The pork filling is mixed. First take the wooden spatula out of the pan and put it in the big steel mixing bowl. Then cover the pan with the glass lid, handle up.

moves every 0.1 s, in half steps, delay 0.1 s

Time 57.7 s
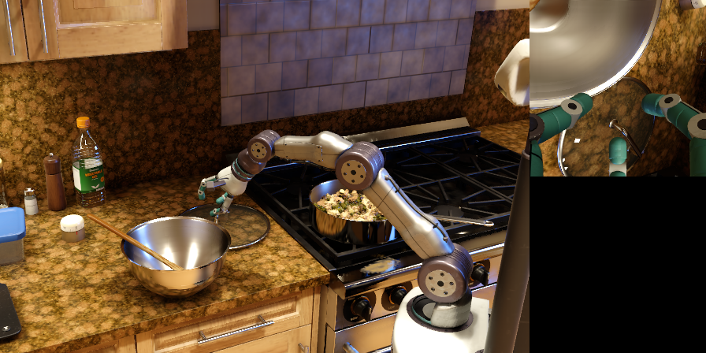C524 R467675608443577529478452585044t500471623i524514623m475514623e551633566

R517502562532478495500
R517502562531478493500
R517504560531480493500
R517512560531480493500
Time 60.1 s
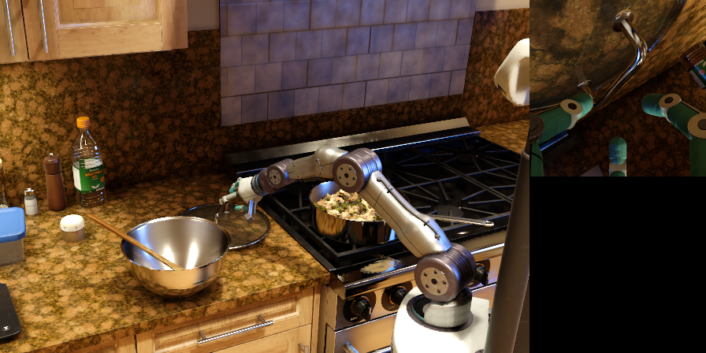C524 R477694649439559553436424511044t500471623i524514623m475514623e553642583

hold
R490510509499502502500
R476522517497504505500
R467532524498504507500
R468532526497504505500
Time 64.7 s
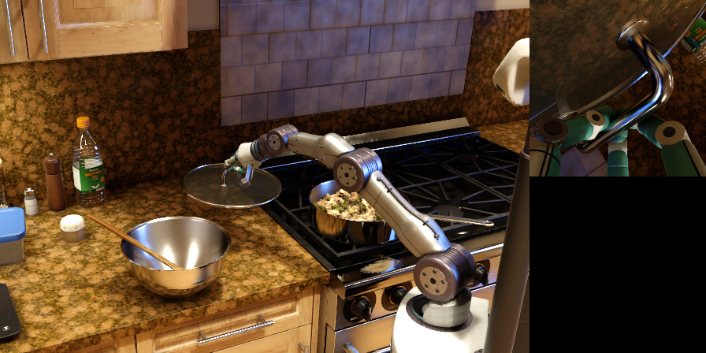C524 R478668655439556557441421515000t500491621i504502622m498501623e555641583

R607486495495514495500
R607494495494514493500
R607498497494514493500
R608498499492516494500
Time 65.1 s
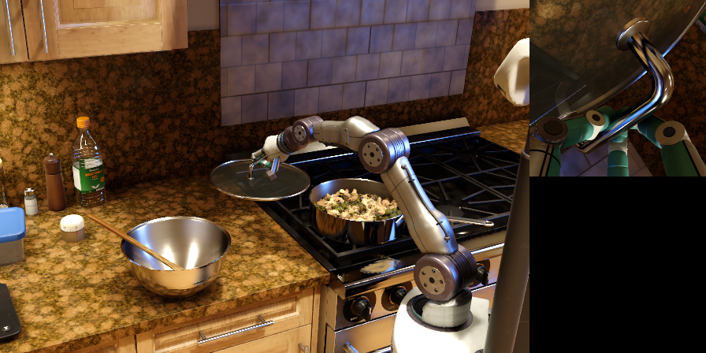C524 R498664653446559560441423522000t500491621i504502622m498501623e568627577

R610498498492516494500
R610498498492518494500
R608496499492518494500
R608496499492518494500
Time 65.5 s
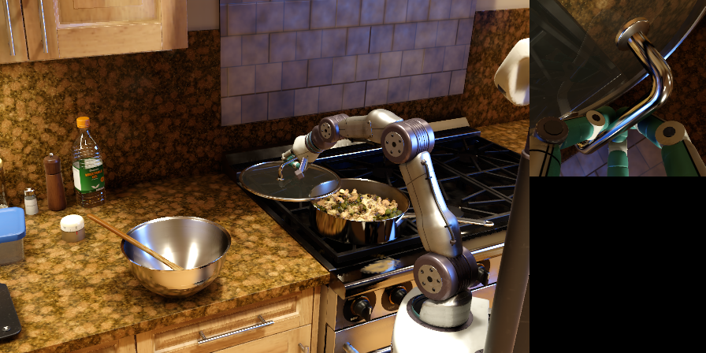C524 R519665653455564563441426533000t500491621i504502622m498501623e578619571

R605498497493520496500
R603500498493520496500
R598502500493520496500
R591506499493518496500
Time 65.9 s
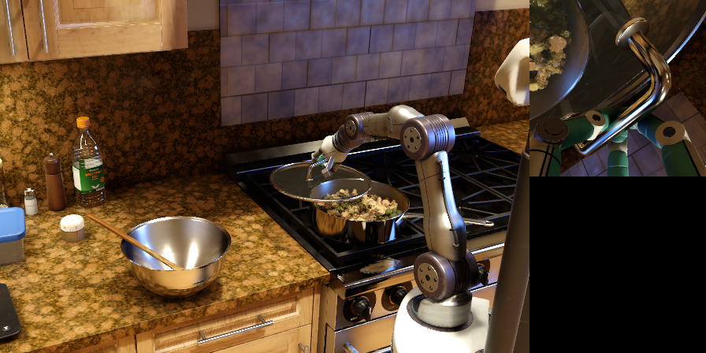C524 R540665652465568565444430544000t500491620i504502622m498501623e587615565

R581510500493518498500
R573510500495516497500
R563510501495514497500
R554510499495512497500
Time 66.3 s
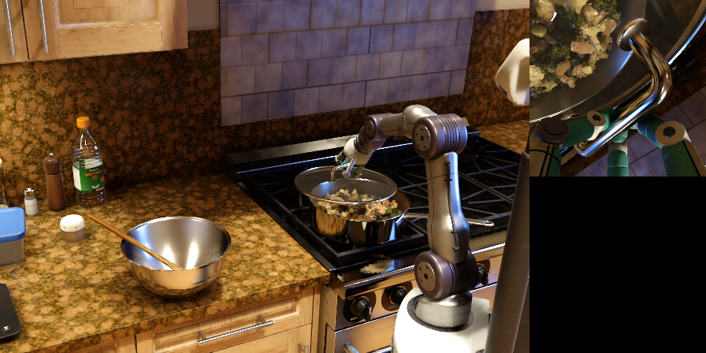C524 R557667652475571566449433553000t500491620i504502622m498501623e591614562

R544508500496510499500
R535506499498508499500
R520502498
hold
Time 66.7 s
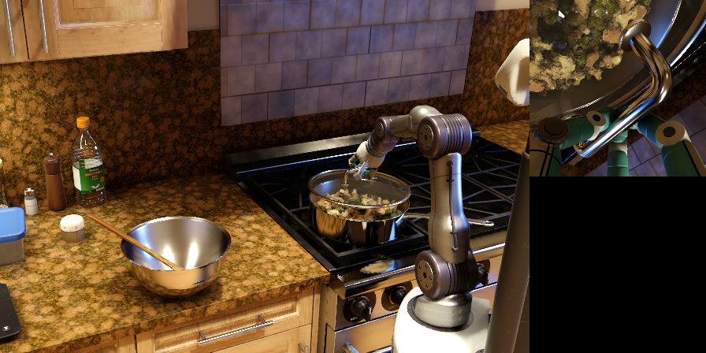C524 R566669652480573565452435559000t500492620i504502622m498501623e593613561

R502496499
hold
R502498499
R499500504
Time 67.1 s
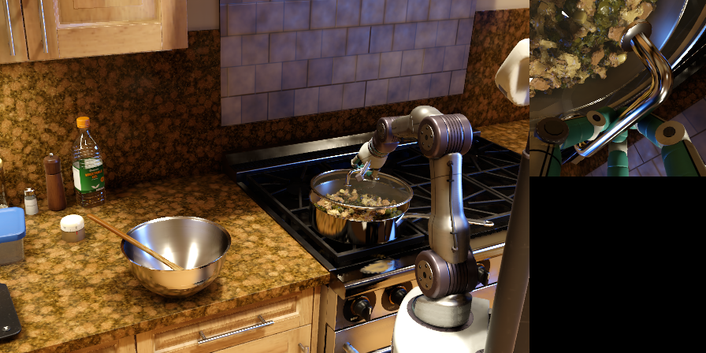C524 R567670652481573565452435559000t500492620i504502622m498501623e593613561

R498504507
R495508505
R497510503
R500510500
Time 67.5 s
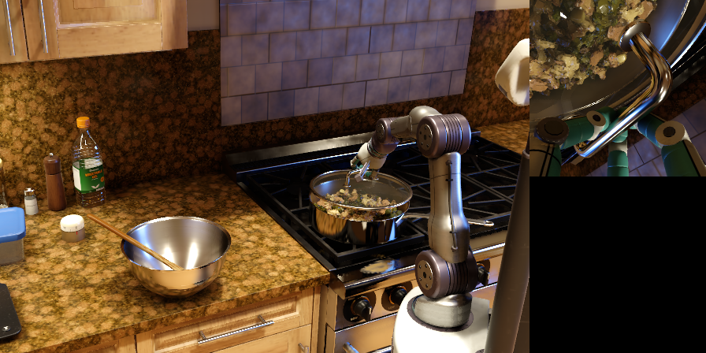C524 R566671653481573565452435559000t500492620i504502622m498501623e593614563

R501510498
R501510498
R499510498
R499508498
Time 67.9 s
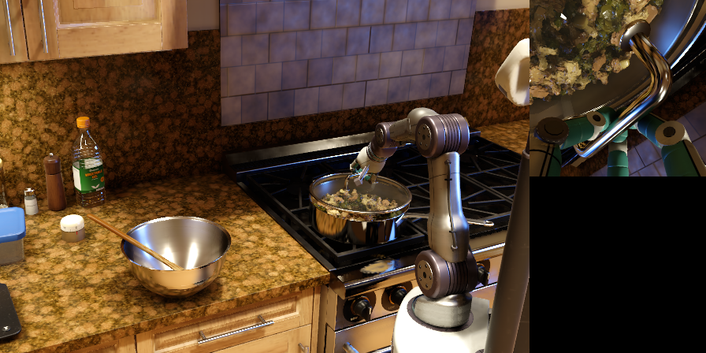C524 R566674653481573565452435559000t500492620i504502622m498501623e592614564

R500508500
R501506502
R499506502
R498506501
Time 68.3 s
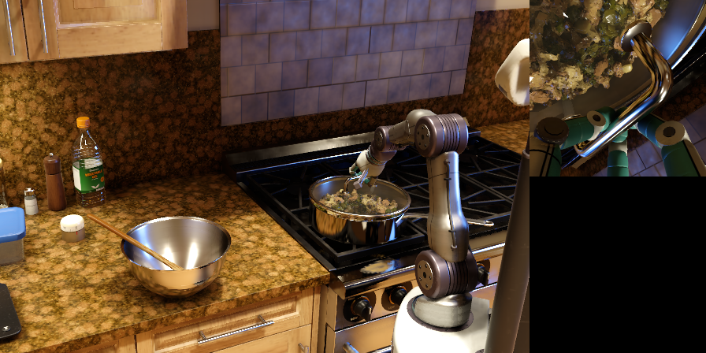C524 R566676653481573565452435559000t500492620i504502622m498501623e592614565

R498506501
R500506500
R500506500
R501506498
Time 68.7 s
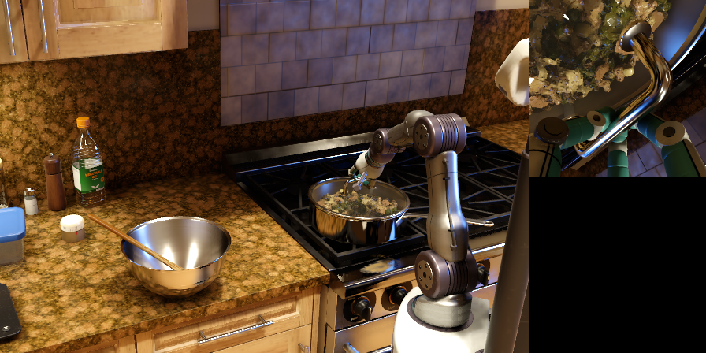C524 R566678654481573565452435559000t500492620i504502622m498501623e592615566

R499504498
Rt500516489
hold
hold
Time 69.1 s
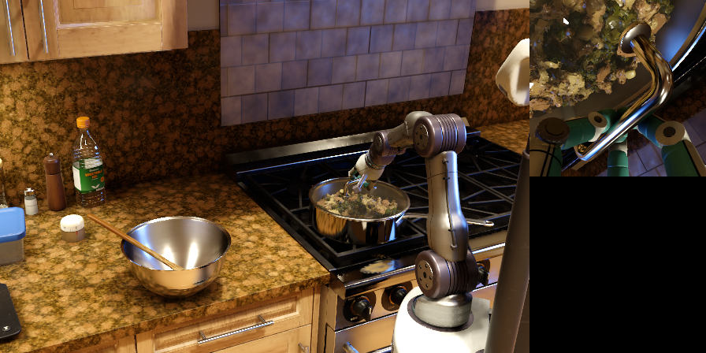C524 R566679654481573565452435559000t500493619i504502622m498501623e592615566

R500502500t500512492i478487480m525485476
Rt500498499i494497493m507496491
R501500498t500481503i515509500m484509499
R501498498t500476504i523513502m479512500
Rt500479504i522513503m477514502
R500496500m483510501
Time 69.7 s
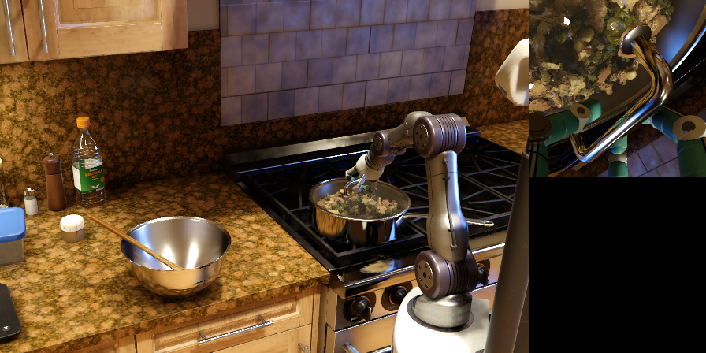C524 R566679654481573565452435559028t500475623i518510622m485509622e592615566

Ri506504500m491505500
R499498498t500496500
Rt500496500
R499498498t500496500
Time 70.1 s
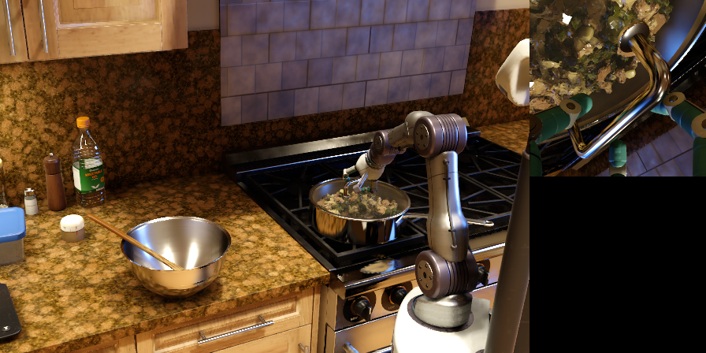C524 R566678653481573565452435559049t500470623i527516623m473516623e592615566

R500498500
R500496500
R503488495t500498501
R503474489t500499500
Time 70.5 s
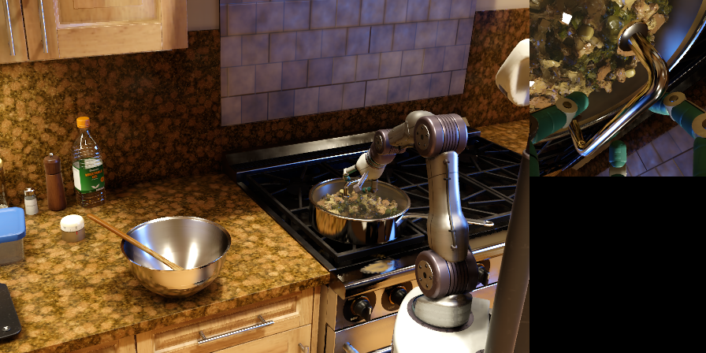C524 R566678653481573565452435559051t500467623i528516623m472516623e592614565

R505454482t500501500
R504434478t500502500
R501416475499500502500
R492412473497502505500
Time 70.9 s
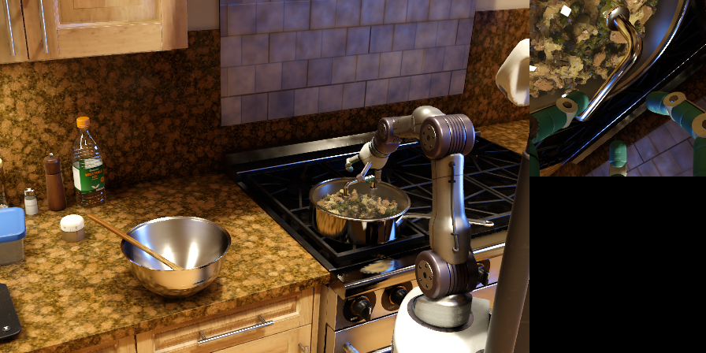C524 R567667649481573565452435559050t500468623i528516623m472516623e594613559

R466442468492508515500
R438482465486512525500
R421506464481514528500
R416512461481516528500
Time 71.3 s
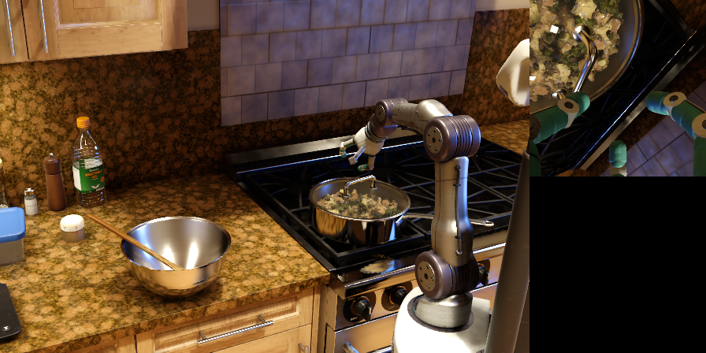C524 R559657642475575562464434566050t500468623i528516623m472516623e594612554

R416514459479516529500
R414514460478516527500
R414514460478516525500
R413514458476516525500
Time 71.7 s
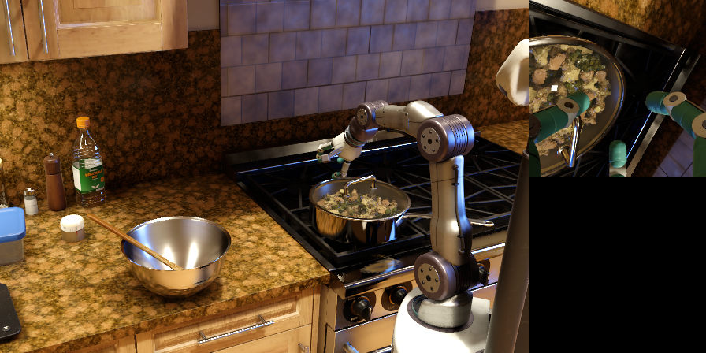C524 R542660634467578553485440579050t500468623i528516623m472516623e592612555

R413514458475518524500
R411512458475518522500
R413512458474520520500
R413514456474520520500
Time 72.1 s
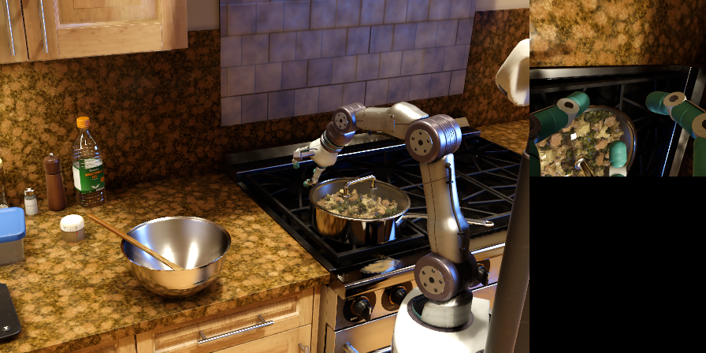C524 R525663625461581544505454589050t500468623i528516623m472516623e586613557

R413514458474520518500
R415512457473522516500
R415512457473524514500
R415512457475524513500
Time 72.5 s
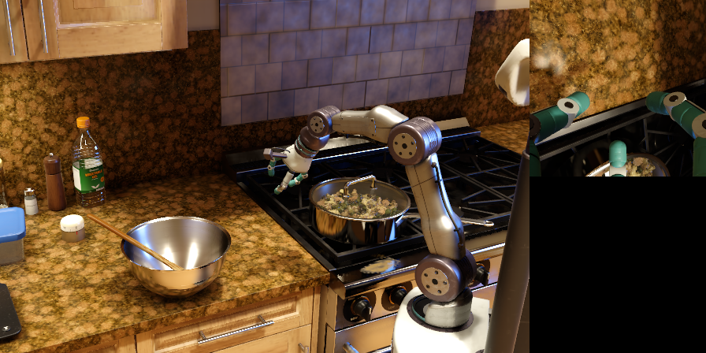C524 R508665617457583535524473593050t500468623i528516623m472516623e578616561

R418514459475524513500
R420512460474526511500
R425512461476526509500
R430516464476526509500
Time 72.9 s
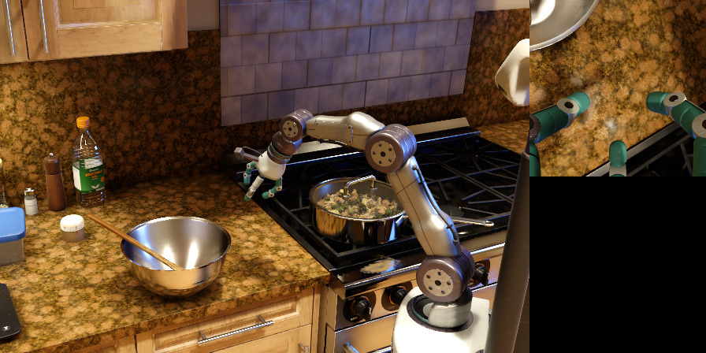C524 R491668609456586527542493590050t500468623i528516623m472516623e566621563

R442520471477528508500
R456524477479530508500
R465526481479530506500
R471526485481530505500
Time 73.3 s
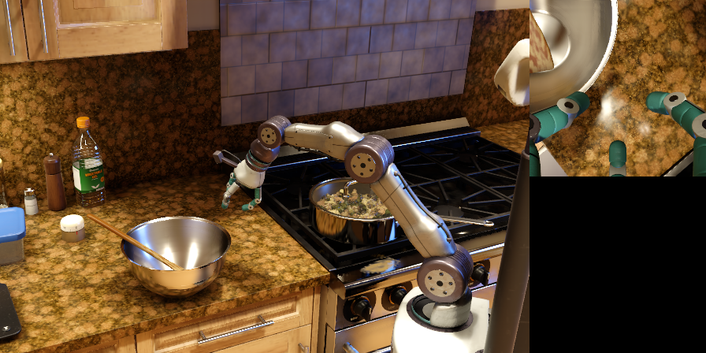C524 R480673603457588522560509580050t500468623i528516623m472516623e556628565

R475526486483528505500
R480522489485524504500
R485518492488520503500
R488512493490516503500
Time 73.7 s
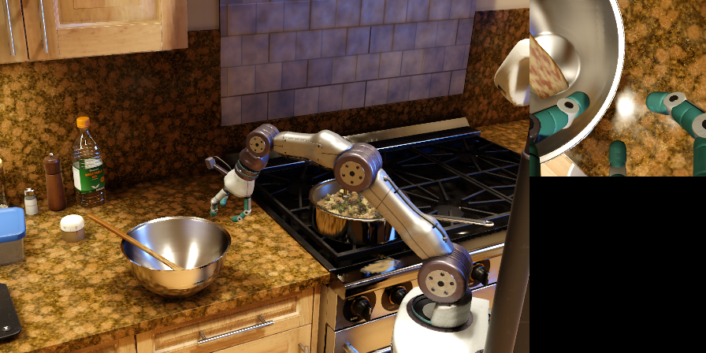C524 R474678600458589519573520565050t500468623i528516623m472516623e551633565

R495506495
hold
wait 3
R503500503
hold
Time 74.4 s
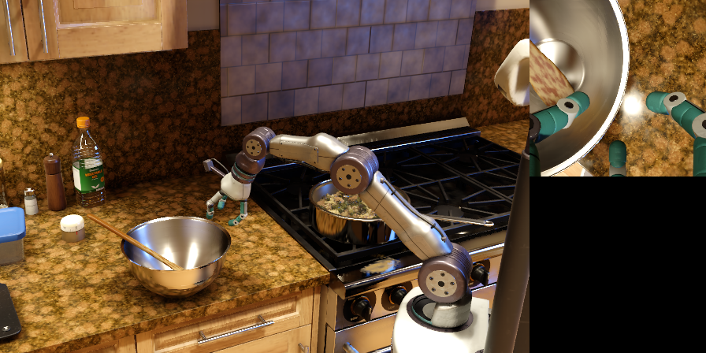C524 R473680599459589519576523561050t500468623i528516623m472516623e549635566

hold
hold
R502514499
R499532498
R497542497
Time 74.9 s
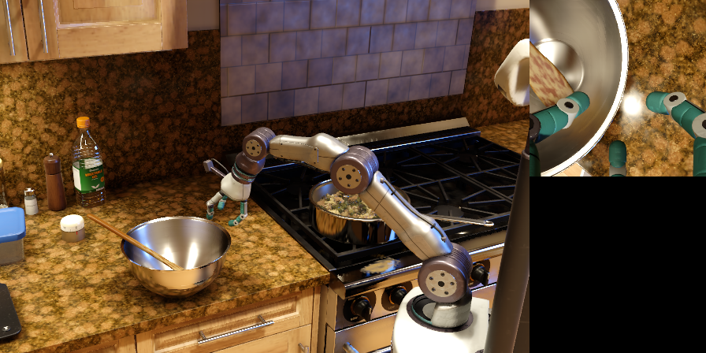C524 R473681599459589519576522561050t500468623i528516623m472516623e549635566

R497544497
R495538495498500501500
R494528493
R496516495
